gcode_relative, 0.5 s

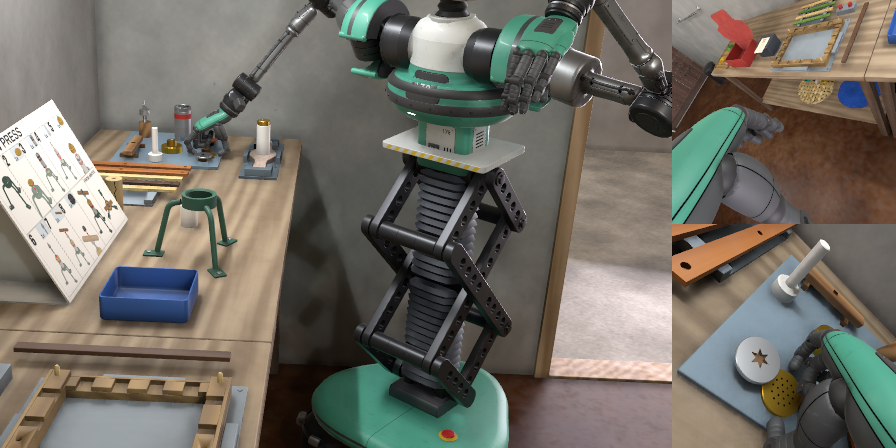R 144 -676 810, 0 -1 -100, 72 -69 1, 34, tips 15 13 110, 15 81 111, 6 43 74, -10 40 66, -22 39 59. L 417 400 1198, 0 0 -100, -100 0 0, 96, tips 15 12 123, 21 -106 124, 4 -106 125, -13 -107 122, -28 -104 102. Base. Camera 1649 1022 1472, -73 -59 -35, -65 76 5

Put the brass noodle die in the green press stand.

T1 G91 G1 X-0.2 Y0.0 Z-0.7 A0.0 B0.0 C0.0 S24.7
T1 M100 (thumb) 0.0 5.8 -2.7
T1 M100 (index) 0.6 -4.5 -2.9
T1 M100 (middle) 0.0 0.0 -2.1
T1 M100 (ring) 0.1 0.0 -1.5
T1 M100 (little) 0.4 0.0 -1.5
